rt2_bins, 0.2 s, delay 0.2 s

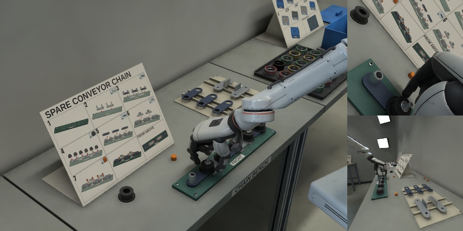R 349 487 47, 10 -13 -99, 86 50 2, 31, tips 21 30 176, 21 103 178, 9 61 105, -14 58 91, -30 56 84. Base. Camera -556 1233 968, 70 -47 -54, -54 -84 3

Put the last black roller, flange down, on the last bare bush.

0 128 133 150 128 128 139 191 128 128 128 128 128 128 128 128 128 128 127 128 128 128 128 128 128 128
